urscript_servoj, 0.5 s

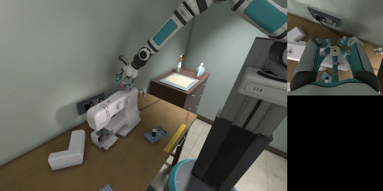R joints 73 51 89 0 2 140, 273 -714 329, 17 -58 -79, -78 40 -47, 36, tips 0 -25 147, 23 -8 147, 11 16 148, -21 28 147, -18 -6 148. Torso joints 908. Camera 805 -138 676, -70 -51 -50, -62 78 7
servoj([1.2808, 0.8973, 1.5464, 0.0016, 0.0401, 2.4517])
rq_move(197)
set_thumb([0.000, -0.025, 0.147])
set_index([0.023, -0.008, 0.147])
set_middle([0.011, 0.016, 0.148])
set_ring([-0.021, 0.028, 0.147])
set_little([-0.018, -0.006, 0.148])
set_torso([0.908])

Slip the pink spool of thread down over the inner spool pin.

servoj([1.2808, 0.9082, 1.5450, 0.0029, 0.0300, 2.4505])
rq_move(187)
set_thumb([0.000, -0.032, 0.146])
set_index([0.027, -0.009, 0.146])
set_middle([0.013, 0.019, 0.148])
set_ring([-0.020, 0.028, 0.147])
set_little([-0.022, -0.007, 0.148])
